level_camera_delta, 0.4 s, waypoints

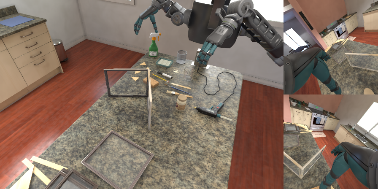R 29 409 1006, 2 99 -14, -99 0 -17, 96, tips 15 -12 123, 21 106 124, 4 106 125, -13 107 122. L 290 397 698, -14 99 0, 70 10 70, 96, tips 15 12 123, 21 -106 124, 4 -106 125, -13 -107 122. Base. Camera 834, 0 67 74, 100 0 0

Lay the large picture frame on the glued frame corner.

L500500500500500500490i496500500m500544485r500542494
